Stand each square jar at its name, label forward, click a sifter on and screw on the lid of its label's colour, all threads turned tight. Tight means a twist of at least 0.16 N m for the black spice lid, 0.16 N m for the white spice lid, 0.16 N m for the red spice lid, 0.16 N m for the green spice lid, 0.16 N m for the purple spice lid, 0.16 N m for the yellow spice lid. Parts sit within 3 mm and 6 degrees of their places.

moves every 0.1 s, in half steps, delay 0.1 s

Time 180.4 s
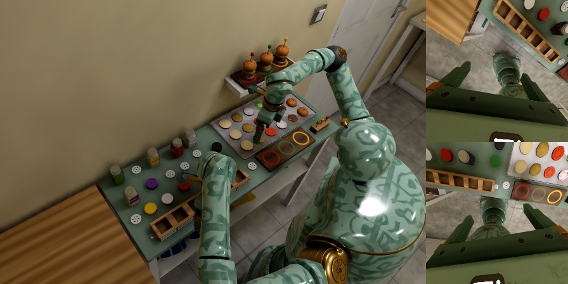C551 R565712433500600500549500587110e621662479 L518709352500600500550500586110e523672282

hold
B501502498
B504507493
L500500500 B509513487
B513520480
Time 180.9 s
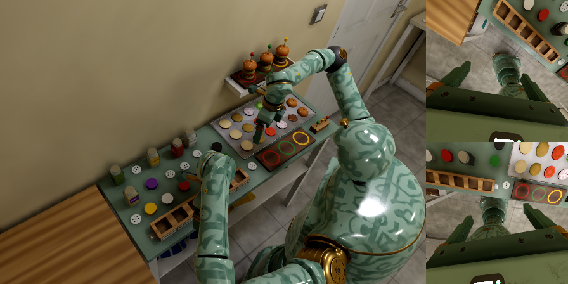C551 R565712433500600500550500587110e621662478 L517709352500600499551500586110e522672282

R496500498 B517526474
L499500499 B521531468
B524535464
B526539461
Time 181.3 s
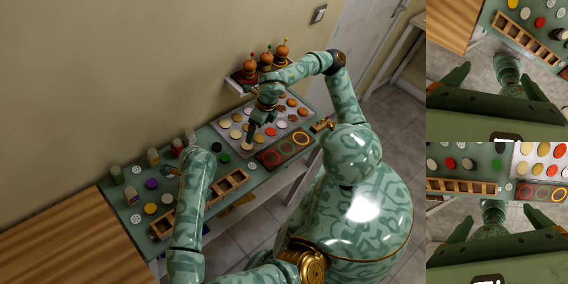C551 R558712432500600500557500582110e619662474 L505709356500600500558500582110e506672285

R500500500 B528541459
B529542457
B529542457
B528541458
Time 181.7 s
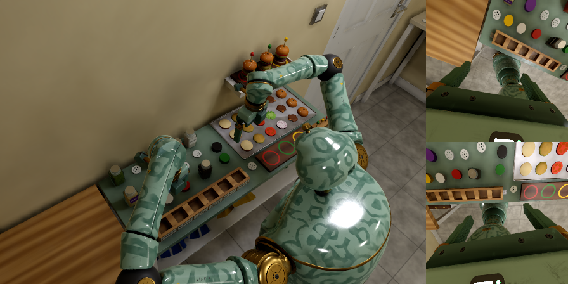C551 R549712432500600500566500575110e614663466 L487709363500600500567500574110e480672292

B527539460
B524536463
B521532468
B517527473
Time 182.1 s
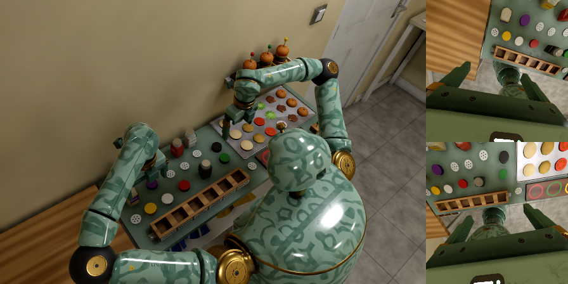C551 R541712433500600500574500567110e609662460 L471710371500600499575500566110e456672302

B514521479
B510514486
B505507493
hold
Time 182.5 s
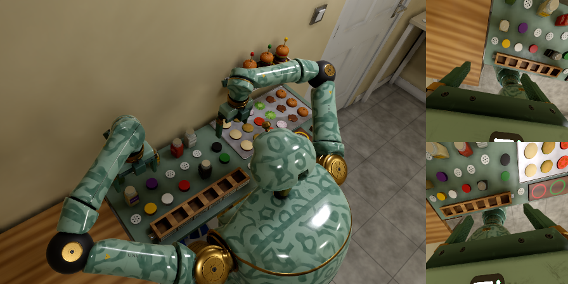C551 R537712434500600500578500563110e606662456 L464710376500600499579500562110e443672309

hold
hold
hold
R500502500500500500460 L500502500500500500460
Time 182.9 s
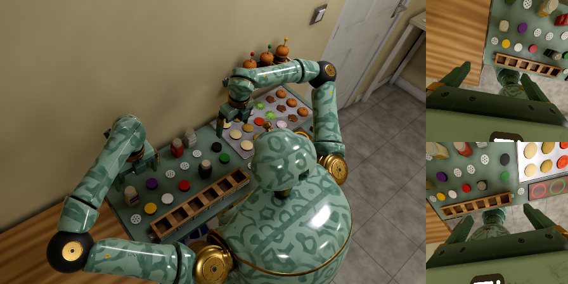C551 R537712434500600500578500563110e606662456 L464709376500600500579500562110e442672309

R503518497500500500460 L504508499500500500460
R506538495500500500460 L509520497500500500460
R510564490500500500486 L514546498
R516584485 L521570496
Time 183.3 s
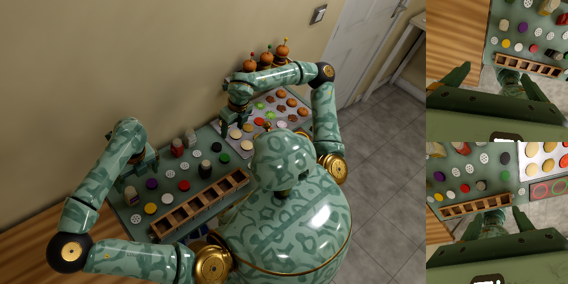C551 R537717433500600500578500563056e606664457 L465713376500600499579500562110e442673309

R523594475 L534586495
R531594468 L546592493500500500460
R537594463 L558594489500500500482
R541594462 L567594489
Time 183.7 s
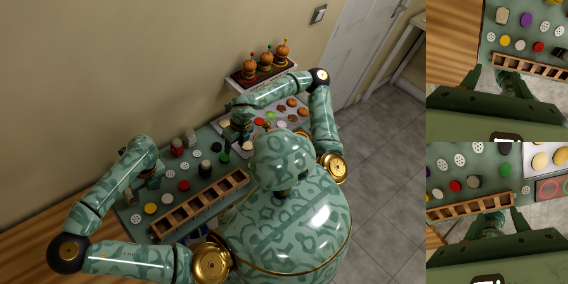C551 R543737428500600500578500563056e607674461 L472731375500600499579501562056e439681311

R539594460 L570594489
R535594464 L570596489
R528594471 L563596491500500500500
R522590479 L553594492e500560550
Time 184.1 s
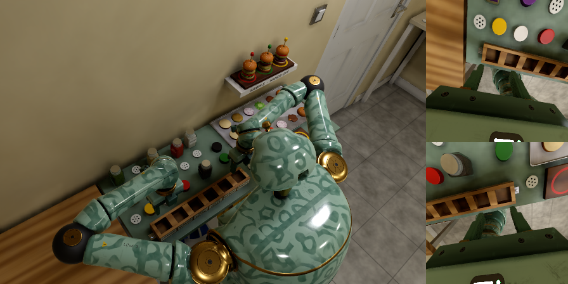C551 R550757421500600500578500563056e606684464 L487751373500600499579501562056e438689319

R513574488 L540590493
R506552492 L530580494
R502526496 L520558495
R501508499 L511534498
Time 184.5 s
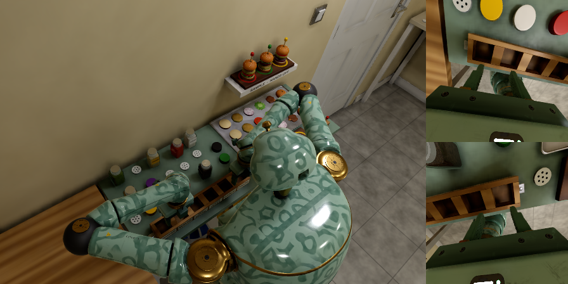C551 R553770418500600500578500563056e604694466 L494767372500600499579501562056e438701328

L504514499
hold
hold
hold
hold
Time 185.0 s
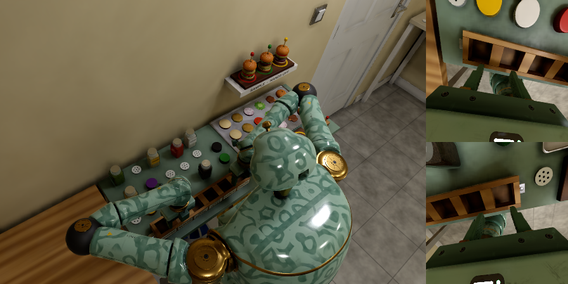C551 R553771418500600500578500563056e603695466 L495771372500600499579500562056e438704329

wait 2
R505498509500504500500 L495498510
R514494520500506500500 L491496522501502501500
R530486543500510500500 L481492550
R546478567500516500500 L469486575
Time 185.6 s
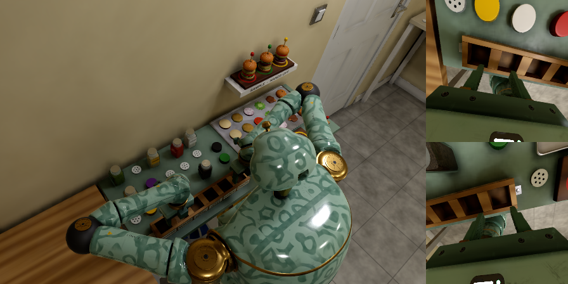C551 R554771421500600500579500561056e606694466 L494771375500600500579500561056e438704330

R559468587500520500500 L460480598
R565460598500522500500 L455476610500502500500
R566450603500524500500 L452472616
R569448603500526500500 L451472614e522498556
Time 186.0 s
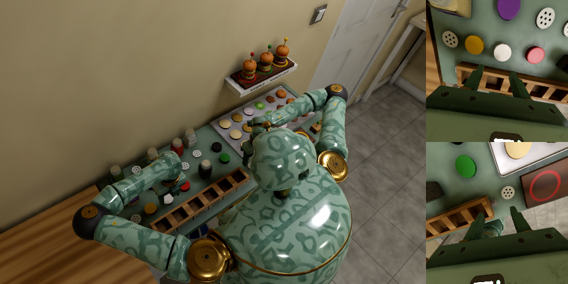C551 R566764440500600499587501549056e631691463 L485767395500600499580501560056e440701338

R569448603500524500500 L451474614503502500500
R568454601501524499500 L453478613
R562462595501522499500 L452482616501502501500
R553472582501520499500 L453488613501502501500
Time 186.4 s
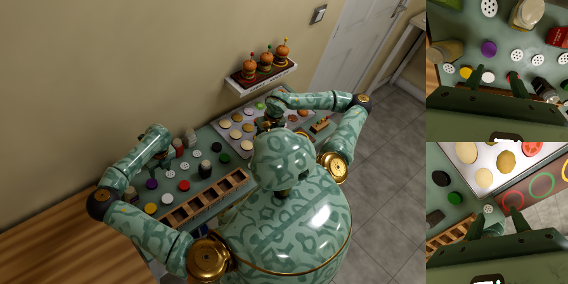C551 R578754459499600499594501535056e651693454 L476763416500600500580500560056e446701350

R538482558501514499500 L456492605501502501500
R523490533 L462494591501502501500
R509494513501502499500 L474494563
L485496536
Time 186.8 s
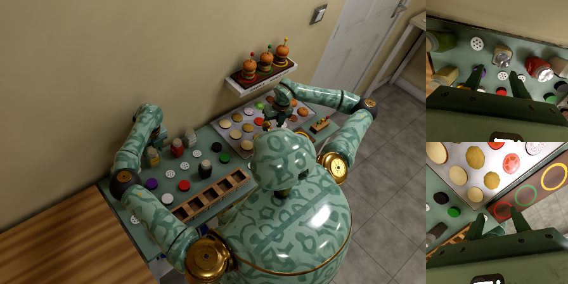C551 R587750472499600500597501525056e657694450 L466761440501600499581500558056e457702366

L491498514
R499500499
hold
hold
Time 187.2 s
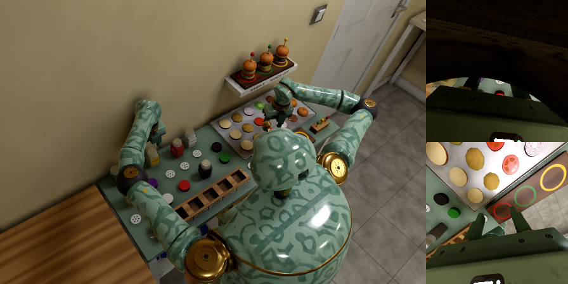C551 R587750472499600500597501525056e657694450 L465760443500600500581500558056e462703370

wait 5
L501498499
hold
hold
hold
L501502499501502499500
L503506500501504499500
L503514503499506499500
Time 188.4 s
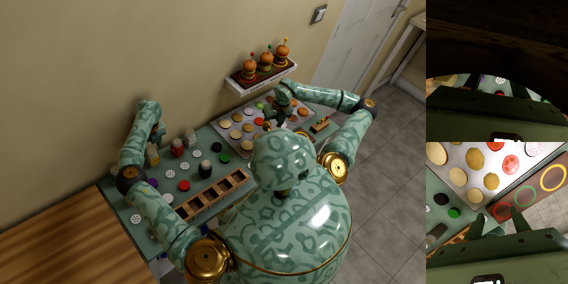C551 R587750472499600500597501525056e657694450 L465760443500600500582500558056e461703370

L503522503
L501538501500502500500
L501550499
L501550499
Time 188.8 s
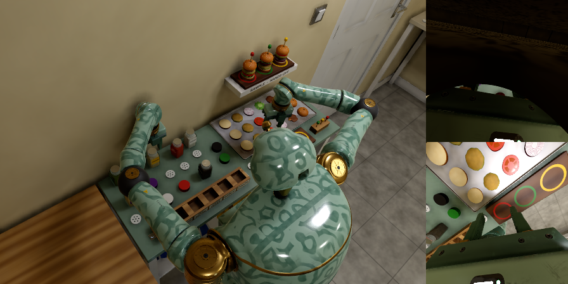C551 R587750472499600500597501525056e657694450 L465765443501600499583500556056e462706371

L501540499
L500524500
L499512499500500500483
hold
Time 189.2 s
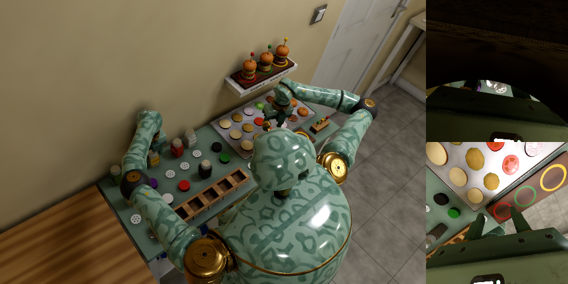C551 R587750472499600500597501525056e657694450 L466774443501600500583499556056e463711371

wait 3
L501498499500500500493
L501494499
L501480499
R501498499 L503462500
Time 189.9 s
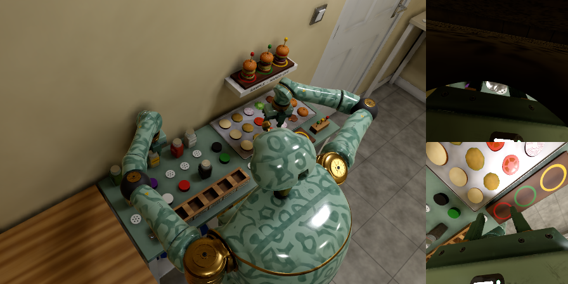C551 R587750472499600500597501525056e657694450 L466774443501600499583500555045e463711371

L514436498
L534414493
L564402486
L591406483500498500500
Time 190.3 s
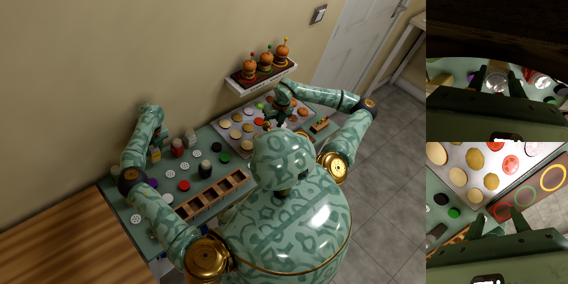C551 R587750472499600500597501525056e657694450 L468763443501600500583500555045e462705370

L611430478
L621456477500498500500
L625480476499498499500
L627492474500496497500
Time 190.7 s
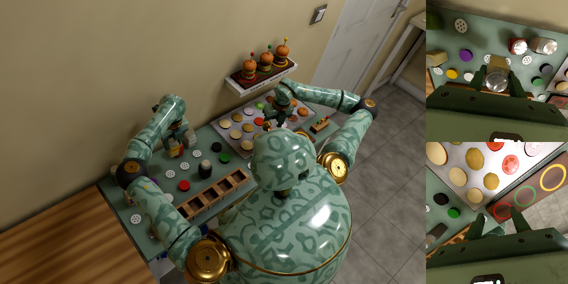C551 R587750472499600500597501525056e657694450 L489748439500600500583500556045e463694371

L628498473
L627498474500498500500
L627502474500498500500
L625508476500496500500
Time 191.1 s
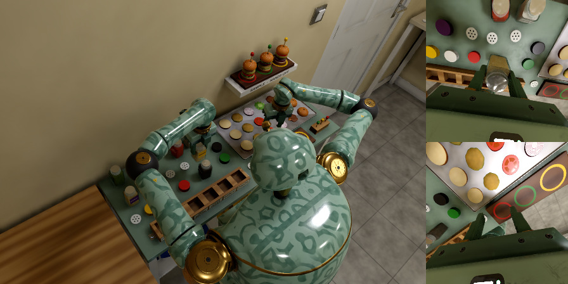C551 R587750472500600500597501525056e657694450 L515747434500600500581500558045e470689376

L624526474
L621544474500498497500
L608556478500498497500
L591558483
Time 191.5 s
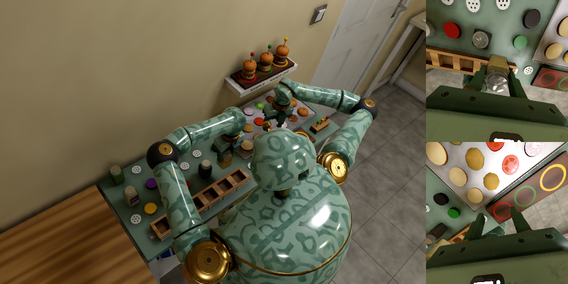C551 R587750472499600500597501525056e657694450 L540753429500600500580500560045e484689384

L563544488
L536526491
L513510496
L503502497500498500500
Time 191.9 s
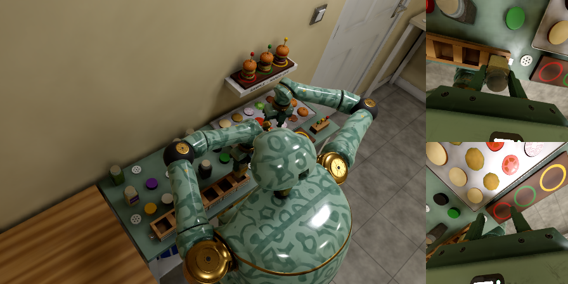C551 R587750472499600500597501525056e657694450 L555762427501600500580500560045e494694388

hold
L500498500500500500500
hold
hold
hold
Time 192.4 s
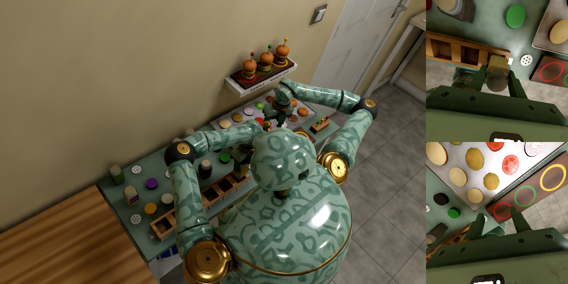C551 R587750472499600500597501525056e657694450 L555762427501600500579500561045e494694388

L499500496
L497502494
L497504494
L499508496
L500514497
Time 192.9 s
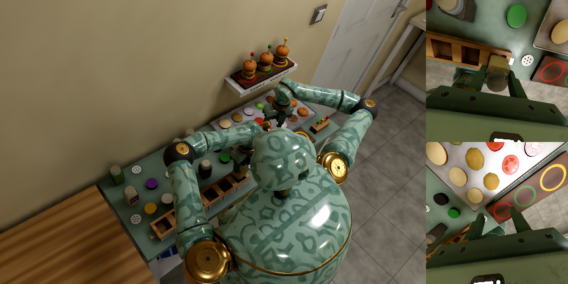C551 R587750472499600500597501525056e657694450 L555763426501600500579500561045e494694388

L499520499
L499524499
L499528499
L501526499
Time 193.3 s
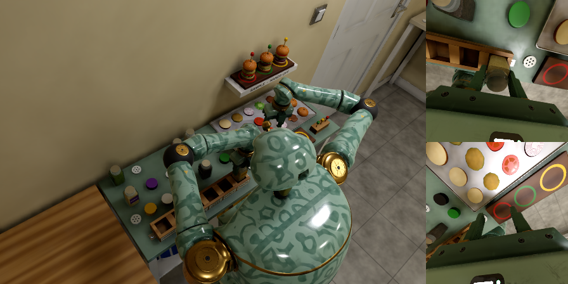C551 R587750472499600500597501525056e657694450 L554767426501600500579500561045e494697388

L501522499
L500516500
L500510500499500501511
hold
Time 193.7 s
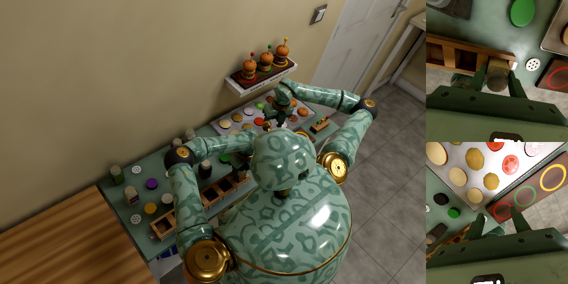C551 R587750472499600500597501525056e657694450 L555772426501600500579500561045e494700388

hold
L499500499
L499496499
L499482499
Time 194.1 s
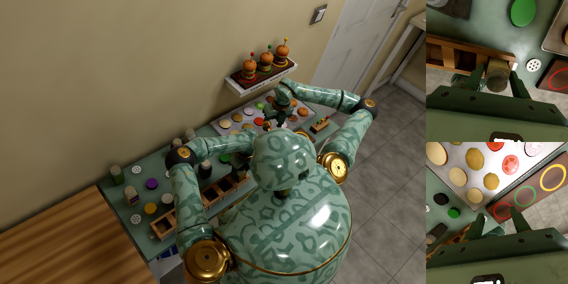C551 R587750472499600500597501525056e657694450 L555773426500600499579500561056e495700389

L500464500
L499442499501504501500
L494430500500512500500e489466494
L473446503500540500500
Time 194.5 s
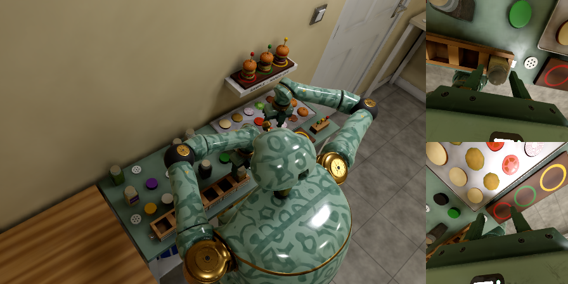C551 R587750472499600500597501525056e657694450 L554766426500600499580500560056e494696388

L449472507500570500500
L432492509500594500500
L423498512499608499500
L420502512499614501500e446554477
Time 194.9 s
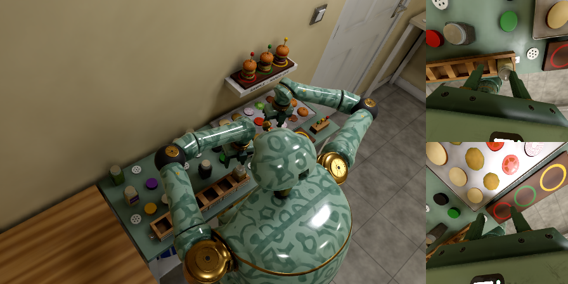C551 R587750472499600500597501525056e657694450 L545758427500600500598500520056e486697385

L419504510499614501500e450556476
L419508510499614501500
L423512512500608500500
L442510508501584501500
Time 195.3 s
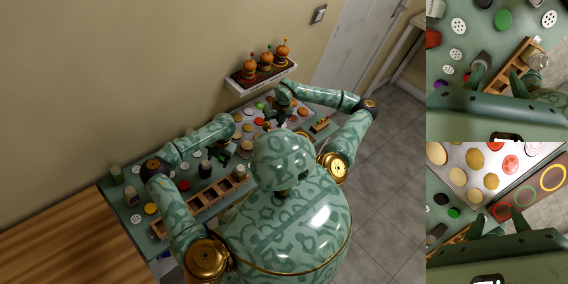C551 R587750472499600500597501525056e657695450 L529759430501600499582499443056e475708380

L463506504501554501500
L483502502500528500500
L494500500
hold
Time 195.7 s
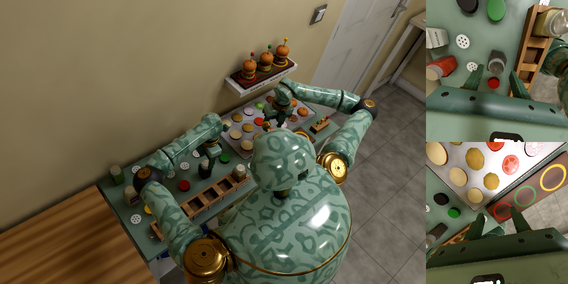C551 R587750472499600500597501525056e657695450 L520761431501600500549499413056e471713377

hold
hold
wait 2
L501512501501498501500
L503528503
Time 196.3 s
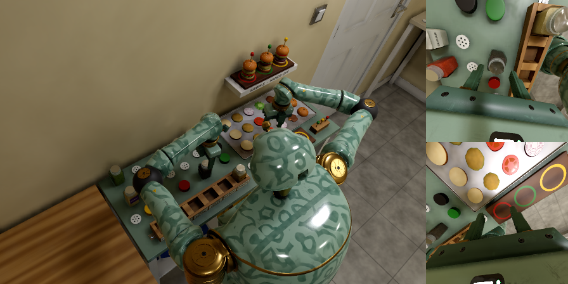C551 R587750472499600500597501525056e657695450 L520761431501600500549499413056e471713377

L503542500
L501548499e509542495
L501548499
L500540500
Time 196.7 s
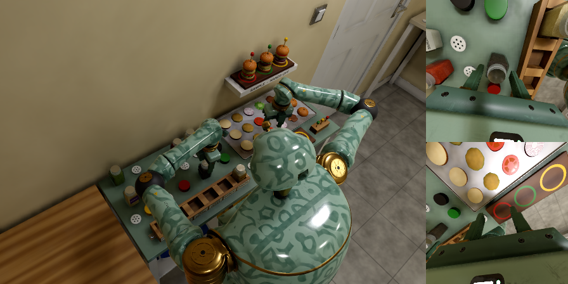C551 R587750472499600500597501525056e657694450 L520770431500600500550500413056e472719377

L500524500
L499510499501500501483
hold
L500500497500500500500
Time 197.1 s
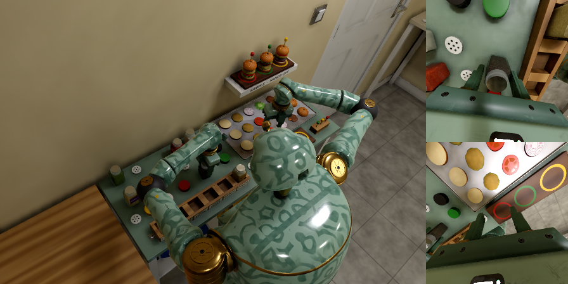C551 R587750472499600500597501525056e657694450 L520774431500600500550500413045e473724376

hold
R497500500500502500500
R483500499500506500500 L500500500500500500493
R462498500500514500500 L500496500
R428498502500528500500e434466538 L500482500
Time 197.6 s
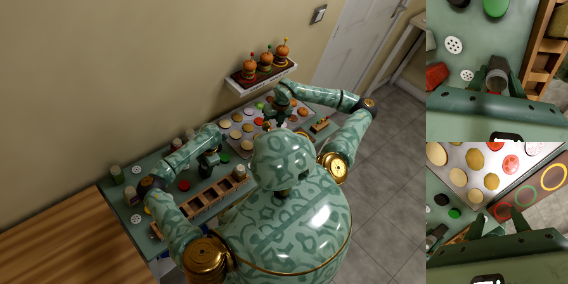C551 R586750472499600500597501523056e656694451 L520774431500600500550500413045e473724376

R398500502499538499500e406462549 L499464496500496500500
R381502502500544500500 L489446480500484500500
R374506500500546500500 L476438460500468500500
R374510500501546501500 L458454432500448500500
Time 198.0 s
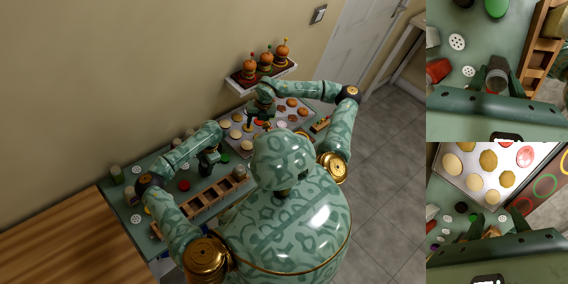C551 R567751473500600500600500499056e638687460 L519768430500600500554500416045e471719376

R374516500501546501500 L445478409500428500500
R373522502501548501500 L435494396499418499500e413468419
R373524502501548501500 L434496392499414499500e419474408
R374524503501546501500 L434498392499414499500
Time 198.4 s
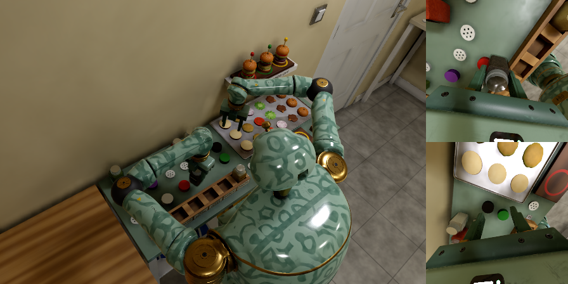C551 R541754472501600500594499466056e612687465 L509762413499600501586501448045e456710364

R374522503500546503500 L434498389499412499500
R375520502500546503500 L434500389499412499500
R381514502501544501500 L433500390500414500500
R411508501501534501500 L437498395499418501500
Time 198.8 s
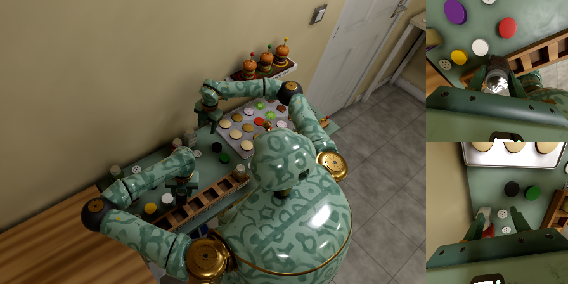C551 R515759472500600499578499437056e586692462 L496762391500600501600500508045e442704341

R442504502501522501500 L444498402499424499500
R474500502 L461498429499442499500
L476498457499464501500
R500498503501500501500 L491498481499484501500
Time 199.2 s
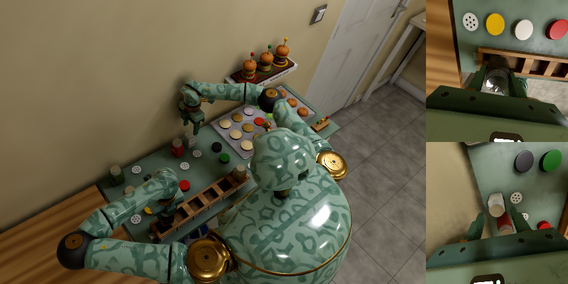C551 R501761472501600499566499425056e571695456 L485762372500600501583499556045e437701317

L497498494
hold
hold
hold
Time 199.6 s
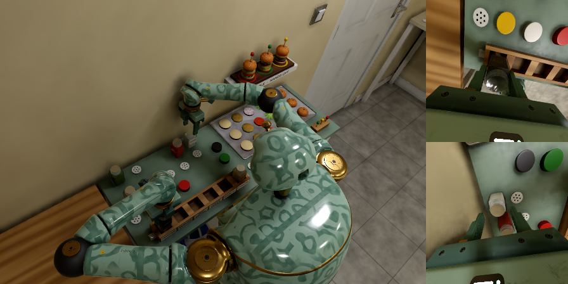C551 R501761472500600500566500425056e571695456 L483762370500600500579500561045e437700314

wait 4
R501498499
hold
hold
hold
L500504500
R501500499 L497510500
R501512499500506500500 L497516500
